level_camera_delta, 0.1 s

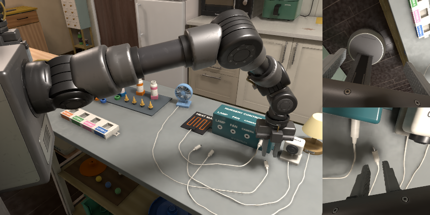R 339 597 659, 0 100 0, 98 0 -21, 24. L -503 299 770, 0 100 0, 96 0 27, 110. Base. Camera 665, -3 52 85, 100 5 0

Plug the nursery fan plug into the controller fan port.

R500505500500500500500 L500500500 B500500500
